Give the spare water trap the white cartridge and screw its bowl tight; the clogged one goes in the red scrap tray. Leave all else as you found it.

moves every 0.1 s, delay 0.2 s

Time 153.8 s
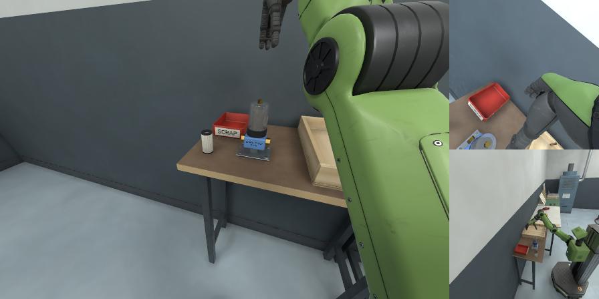C532 R529494361500600500502500600096t515488623i521606624m504606625r487607622e538503294 E501532

hold
R500499500
R500496500e500497500
R500493500e500494501
R500490500e500490501
R500487500e500487500
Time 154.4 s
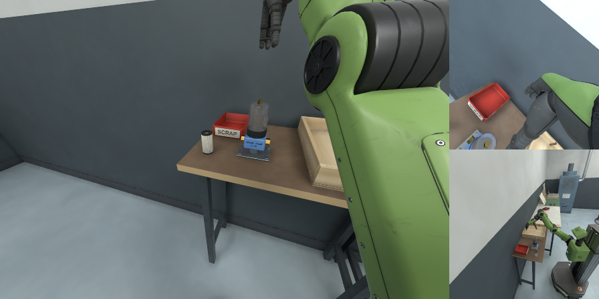C532 R529493361500600500502500600096t515488623i521606624m504606625r487607622e538503294 E501532

R500482500e500483500
R499479500e500480501
R499477500e500476498
R499475500e499468490
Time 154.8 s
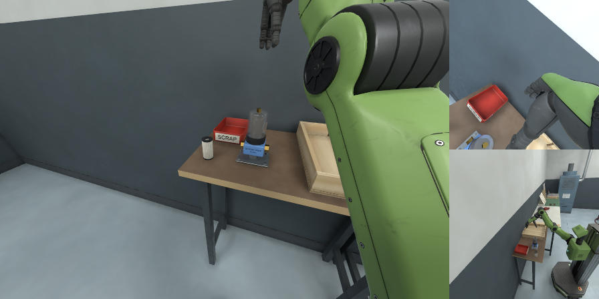C532 R529493361500600500502500600096t515488623i521606624m504606625r487607622e538504294 E501532

R500471500e500461483
R500473500e500467490
R500475500e500475498
R500477502e500477500
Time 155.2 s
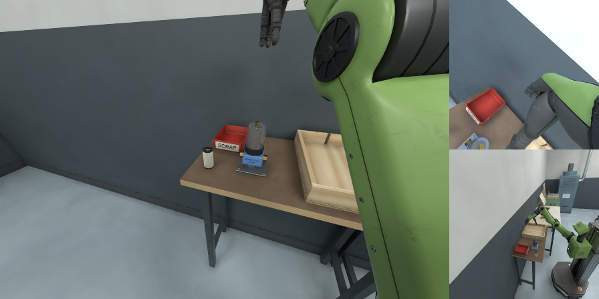C532 R529492361501600500503500600096t515488623i521606624m504606625r487607622e537500291 E501532

R500477501e500478501
R500475500e500476499
R500475500e500476499
R500475500e500476499
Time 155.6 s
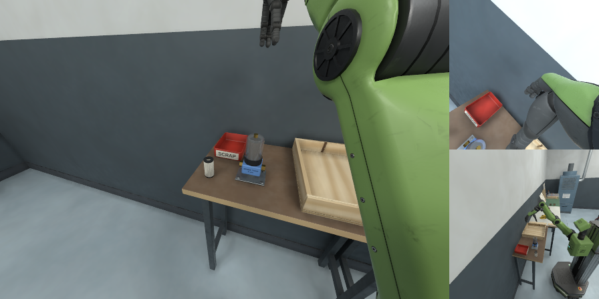C532 R529492361500600500503500600096t515488623i521606624m504606625r487607622e537500290 E501532

R500476500e500477500
R500476501e500477500
R499476501e500476499
R499475500e500476498
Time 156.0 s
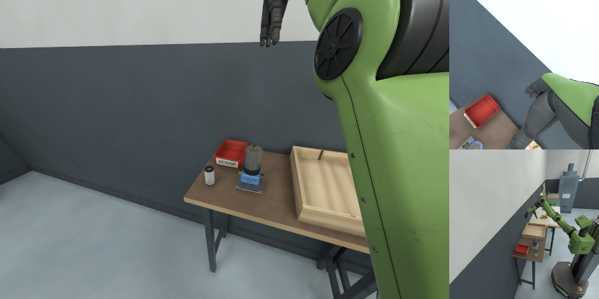C532 R529492361500600500503500600096t515488623i521606624m504606625r487607622e537500290 E501532

R499476500e500479501
R500477500e500478501
R500477501e500477499
R500475500e500475498
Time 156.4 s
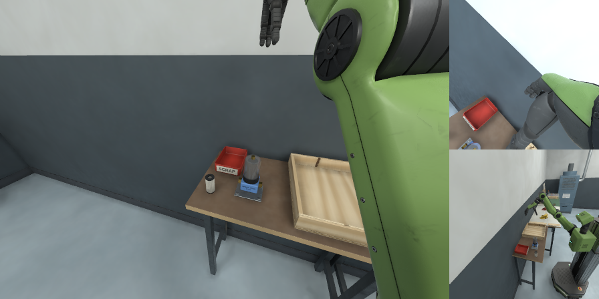C532 R529492361500600500503500600096t515488623i521606624m504606625r487607622e537500290 E501532

R500474500e500475498
R500476500e500479501
R500477501e500479502
R500477501e500478501
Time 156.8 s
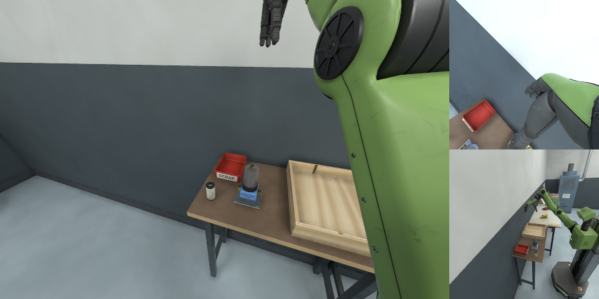C532 R529492361500600501503499600096t515488623i521606624m504606625r487607622e537500290 E501532

R500474500e500473496
R500475500e500475497
R500476500e500477500
R500477501e500478500
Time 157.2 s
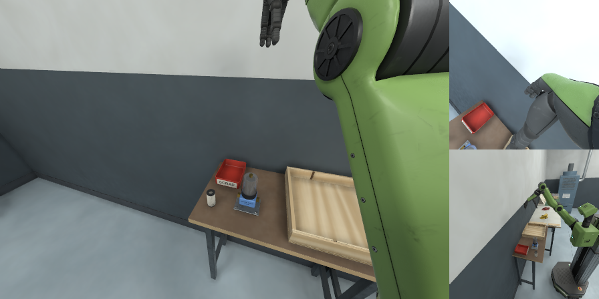C532 R529492361500600500503500600096t515488623i521606624m504606625r487607622e537500290 E501532

R500476501e500476498
R499475500e500476499
R499476499e500478501
R499476500e500478501
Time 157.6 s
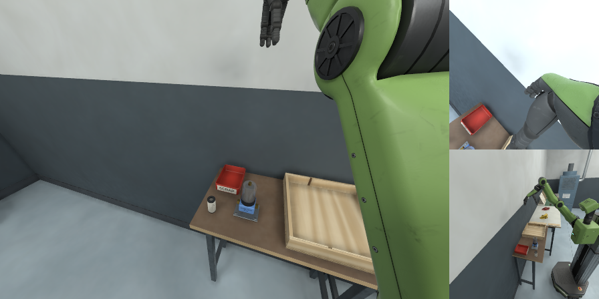C532 R529492362500600500503500600096t515488623i521606624m504606625r487607622e537498290 E501532

R500477501e500478501
R500476501e500478501
R500477500e500478501
R500477500e500481504
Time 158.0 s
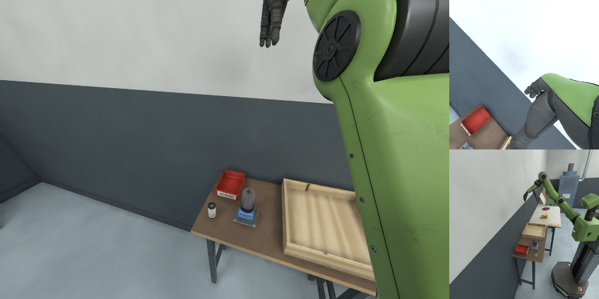C532 R529492361500600500503500600096t515488623i521606624m504606625r487607622e537499290 E501532

R500480500e500489511
R500484500e500493512
R500489501e500492506
R500492500e500492501
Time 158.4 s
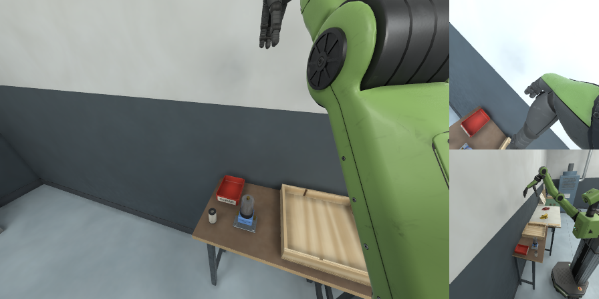C532 R529493362500600500502500600096t515488623i521606624m504606625r487607622e538502293 E501532

R500494499e500494499
Re500497499
hold
hold
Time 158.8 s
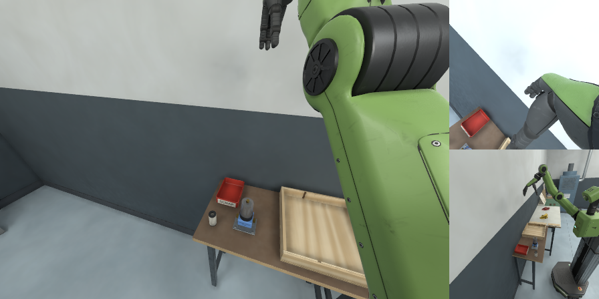C532 R529494362500600500502500600096t515488623i521606624m504606625r487607622e538503295 E501532

hold
hold
R499498499
R499494499e500495500
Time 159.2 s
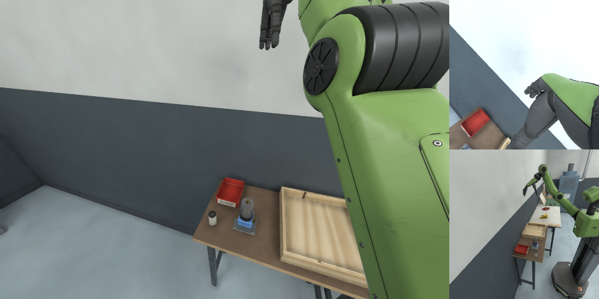C532 R529494362500600500502500600096t515488623i521606624m504606625r487607622e538503294 E501532

R500487500e500489501
R500480501e500479499
R500474500e500467490
R500471499e499461484
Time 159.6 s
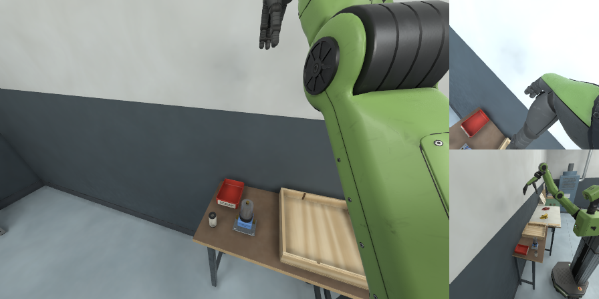C532 R529493362500600500502500600096t515488623i521606624m504606625r487607622e537504294 E501532

R499472499e500467490
R499475500e500476499
R500477502e500479502
R500477502e500476499
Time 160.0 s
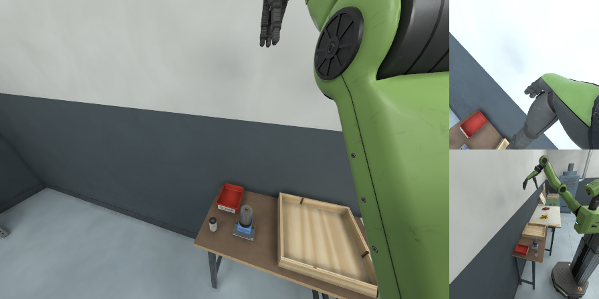C532 R529492361500600500503500600096t515488623i521606624m504606625r487607622e537500290 E501532

R500478501e500481504
R500483499e500495515
R500492500e501502513
Re500502505
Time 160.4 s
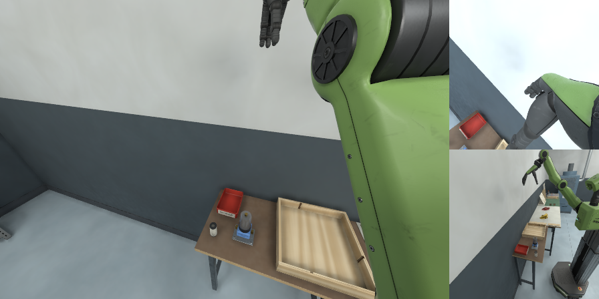C532 R529493361500600500502500600096t515488623i521606624m504606625r487607622e537501291 E501532

hold
hold
hold
E499501
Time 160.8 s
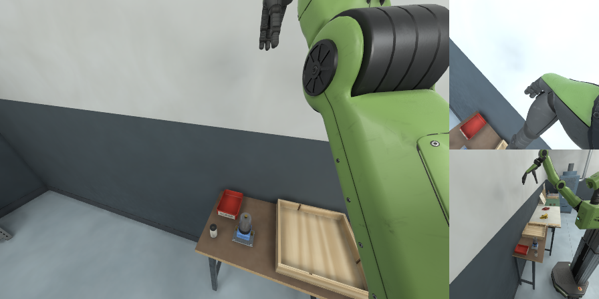C532 R529494362500600500502500600096t515488623i521606624m504606625r487607622e537503294 E501532

E484510
E456528
R500500500 E422549
E396565
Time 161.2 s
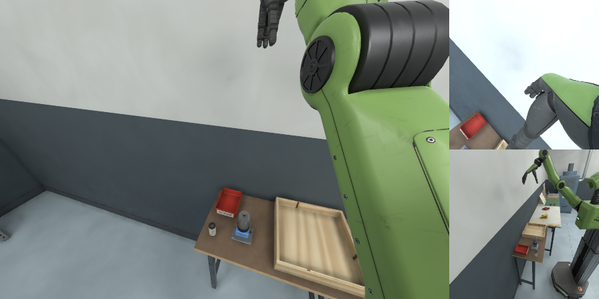C533 R525493362500600500499500600096t515488623i521606624m504606625r487607622e536503296 E500533

E388570
E400563
E430544
hold
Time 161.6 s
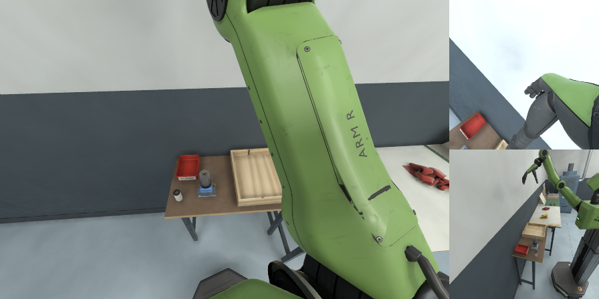C548 R469488363500600500459500591096t515488623i521606624m504606625r487607622e505497306 E476548

hold
hold
hold
hold
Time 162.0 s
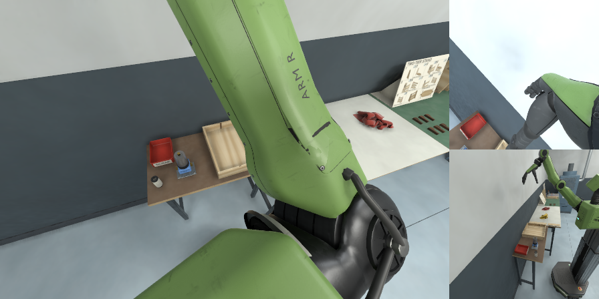C555 R445485356500600500444500583096t515488623i521606624m504606625r487607622e492495307 E466554

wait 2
B500500505
B500500517
B500500534
R497500499 B500500549
B500500561
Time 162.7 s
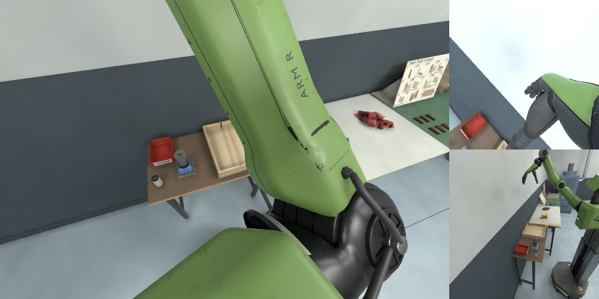C555 R445485356500600500443500582096t515488623i521606624m504606625r487607622e491495307 E466554

R496500498 B500500569
B500500574
B500500574
B500500569
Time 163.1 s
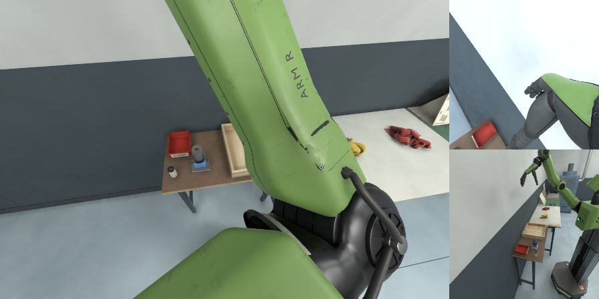C555 R445485356500600500443500582096t515488623i521606624m504606625r487607622e491495306 E466554

B500500562
B500500551
B500500537
R502499500 B500500522
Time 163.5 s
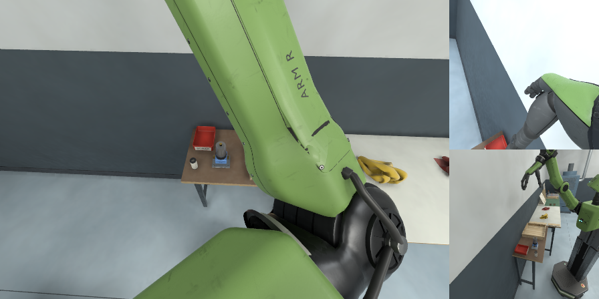C555 R444485356500600500443500582096t515488623i521606624m504606625r487607622e491495306 E466554

R503500501
R504500501
hold
hold
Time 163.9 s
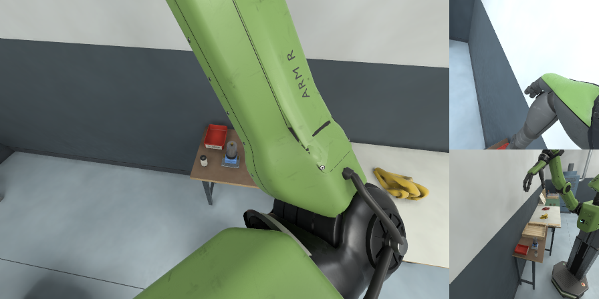C555 R445485356500600500443500582096t515488623i521606624m504606625r487607622e492494306 E466554

hold
hold
hold
hold
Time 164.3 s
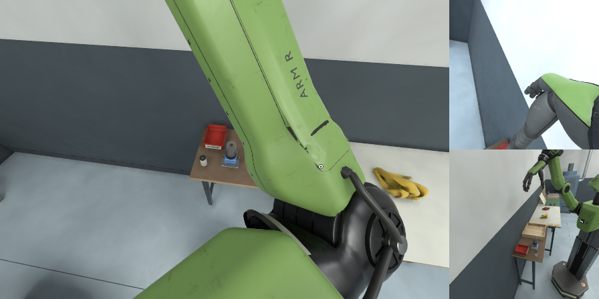C555 R445485356500600500443500582096t515488623i521606624m504606625r487607622e491495307 E466554

hold
Ri499500500m500495500r500499500
Ri497500500m500471496r500482501
Ri496500500m501447477r501452490
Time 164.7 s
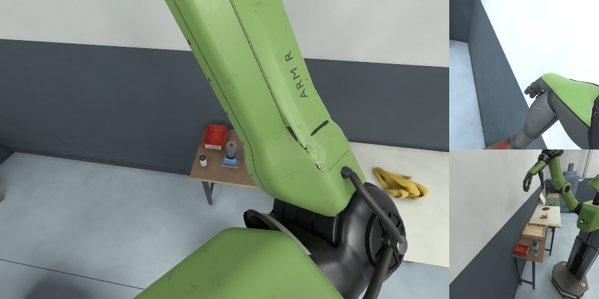C555 R445485356500600500443500582096t515488623i521606624m504606625r487607622e491495307 E466554

Ri495500500m502449460r502439461
Rm502471457r502459450
Rm501491473r502485463
Rm500499490r501498482
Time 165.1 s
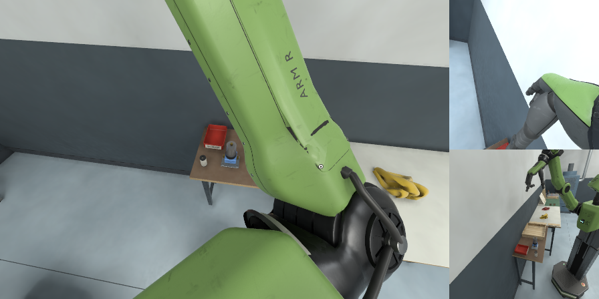C555 R445485356500600500443500582073t515488623i516605624m505548593r489546596e491495307 E466554

Rm500499497r500500493
Rr500500496
hold
hold
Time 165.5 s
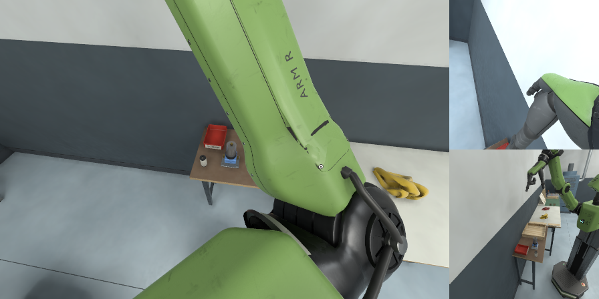C555 R445485356500600500443500582071t515488623i515605624m506543575r490540567e491495307 E466554

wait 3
R496504510505497502500t500505502i500492502
R493508521509494504500
R492514528512494505500
R493517529512494505500t500504501i500496501
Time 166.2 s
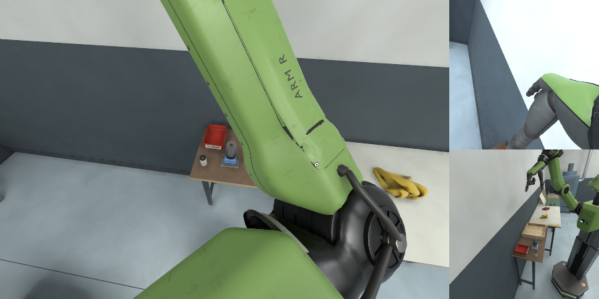C555 R444486357499600503442497581069t515489623i515603624m506543575r490540566e490497309 E466554

R497520526512495504500t500512502i500489502m500500498r500500498
R500522523512496504500t500503501i500498501m500500499r500500499
R503526521512497503500t500509502i500492501m500500498r500500498
R506529521512498503500t500515501i501485500m500500497r500500497
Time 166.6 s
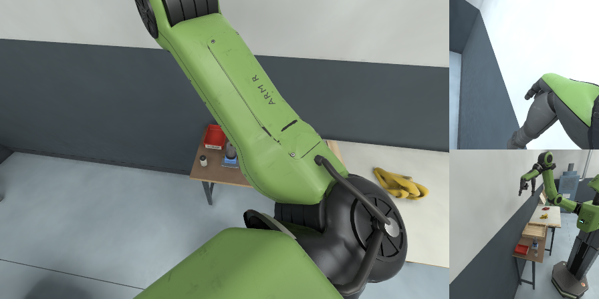C555 R442493370491597521436478573053t515499626i515591627m506543573r490540565e486514318 E466554

R509534520512499502500t501527500i502474499m500500497
R512538517511500502500t501525498i502477497m500500497r500500497
R515542514511500501500t500492497i499511498m500500504r500500503
R518544511510501500500t499475498i498528499m500500502r500500504
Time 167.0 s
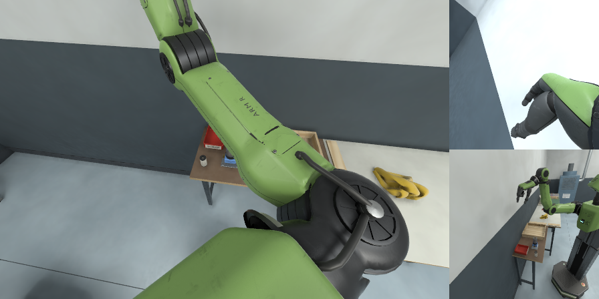C555 R444504378486592536435464567029t515515627i516575627m506543571r490540563e485535327 E466554

R520548508509502500500t499472499i498529500m500500504
R522551505508503499500
R524553502506503498500t500494499
R525552499505503498500
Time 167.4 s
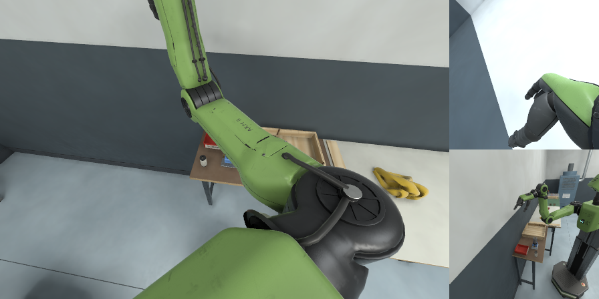C555 R452525384486585551437452561056t515499625i515597626m506543574r490540566e488561330 E466554

R525552496504503497500
R524552494502503497500
R523551492501503496500
R524550490500503496500
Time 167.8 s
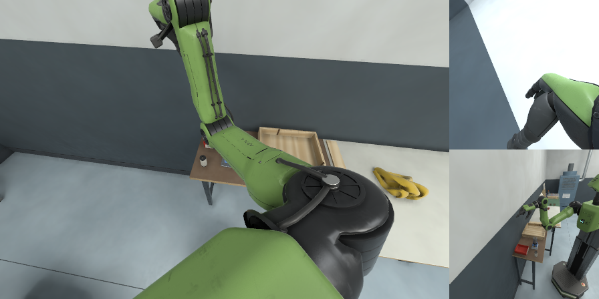C555 R462547383491581558438450560060t515496624i515598626m506543575r490540566e497585327 E466554

R524550489498503496500
R523550488497504496500
R523550487496504496500
R523549487495504495500
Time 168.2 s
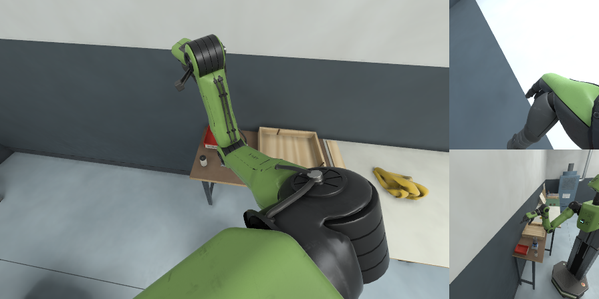C555 R472568379498582558438453564060t515496624i515598626m506543575r490540566e509604321 E466554

R523549487494504495500
R523549486493504495500
R523549486492505495500
R523548486490505496500
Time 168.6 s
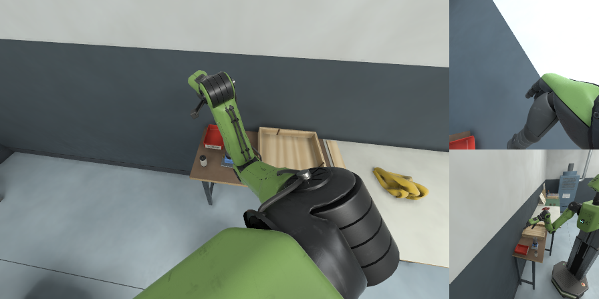C555 R482589373506585552439462570060t515496624i515598626m506543575r490540566e523617311 E466554

R524548486490506496500
R524548486489506495500
R525548486489507495500
R526546486489508495500
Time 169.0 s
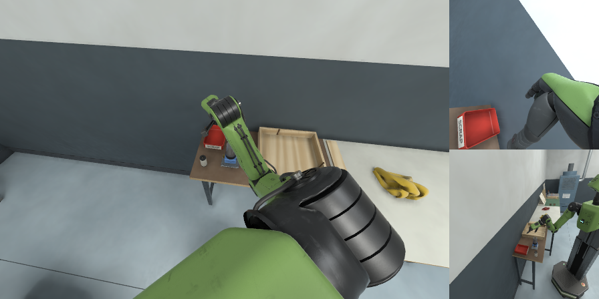C555 R492610367515591539443476579060t515496624i515598626m506543575r490540566e537625302 E466554

R525541486490508496500
R522536488491507496500
R518529490492506496500
R515523492494505497500
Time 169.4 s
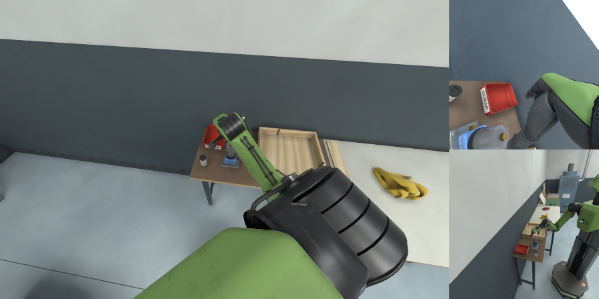C555 R502626361524594525450490586060t515496624i515598626m506543575r490540566e549628293 E466554

R509512496497503498500
R503504498
hold
R499500500
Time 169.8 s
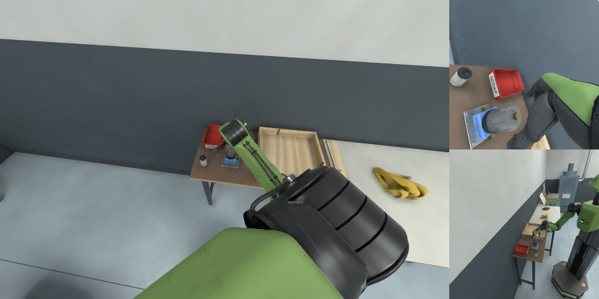C555 R509636358529594515456500590060t515496624i515598626m506543575r490540566e554628289 E466554

R500502500t500505500i500498499
R501511501t500513500i500490499
R503521502500499500500t500513500i500490499
R503522502t500512500i500489500
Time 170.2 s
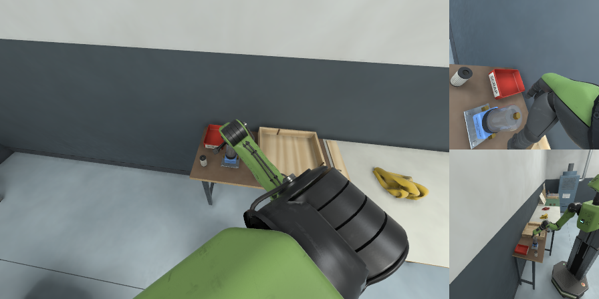C555 R509637358529594515456500590058t515497624i515597626m506543575r490540566e554628289 E466554

R503517501500499500500t500512500i500487500
R501509500t500511500i500487500
Rt500501500i501499500
Rt501506499i502490499m500500498r500500499
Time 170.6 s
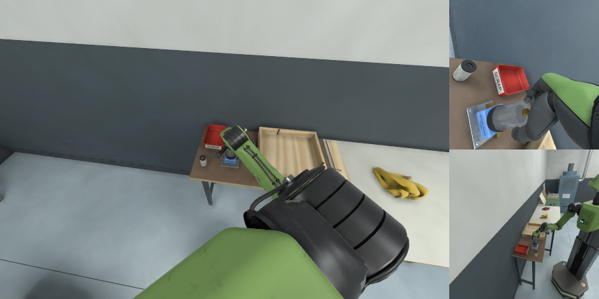C555 R510645358529595515455500589032t515515624i514582625m506543575r490540566e557629286 E466554

Rt502517497i503480497m500500497r500500497
Rt503525495i503472495m500500497
Rm500500497r500500497
Rt503526494i503470494m500500497r500500497
Rm500500497
Rm500500497r500500497
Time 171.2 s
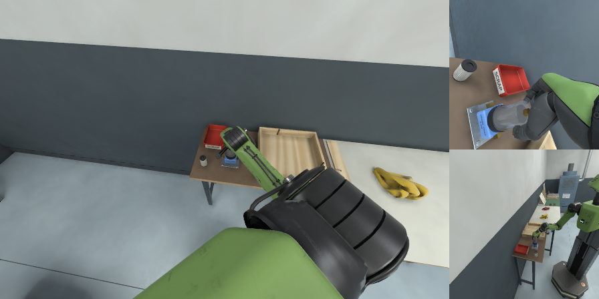C555 R510645358529595515454500589030t515517624i515580625m506543570r490540562e558629285 E466554

Rm500500497
Rm500500497r500501497
R500501499500499499500
R500501499502493496500m500501497r500501498
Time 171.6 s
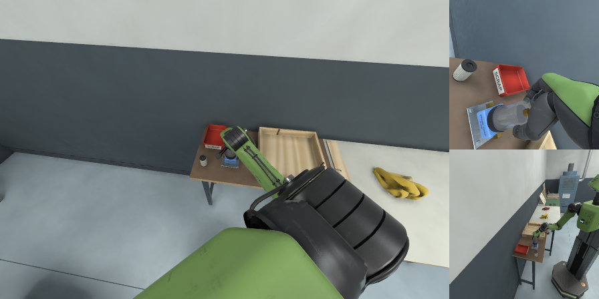C555 R510645359529595515454500589030t515517624i516580625m506543566r490540559e558629285 E466554

R499501498504487493500
R499501497505484492500
R499502497506483491500m500501499r500502499
R498502497507482491500
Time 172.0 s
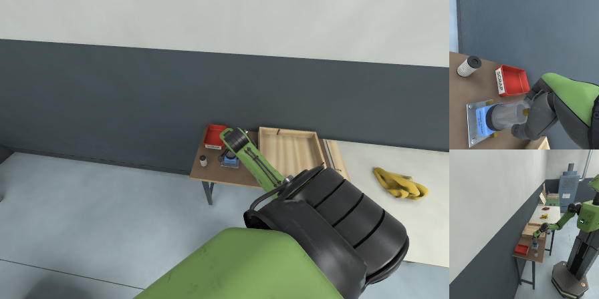C555 R510645359533592522444500583030t518518624i515581625m506544563r490542556e558629284 E466554

R498502496508482492500t497524495
R498502496509483493500
R499503496509483493500t496524494
R499503496510482493500
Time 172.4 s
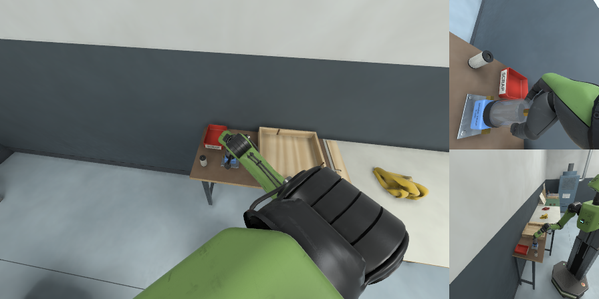C555 R510645358536585539427500568029t519518624i514581626m506545563r490544555e562629280 E466554

R499503496510483493500
R499502497507489496500
hold
hold
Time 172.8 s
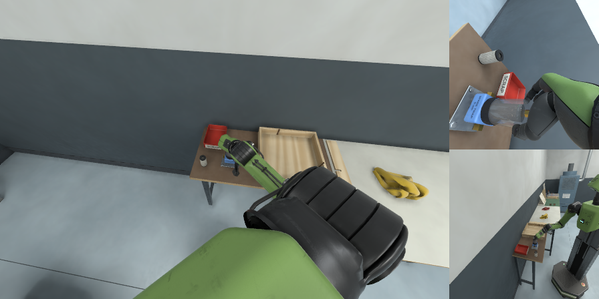C555 R510645358533575557414500550030t516518624i515581626m506545563r490544555e568628275 E466554

R499501499t500519497i503477496
R500501498t500507499i501492499
R504501495499500499500t501500500i500501500
R508500491t501499500i500502500
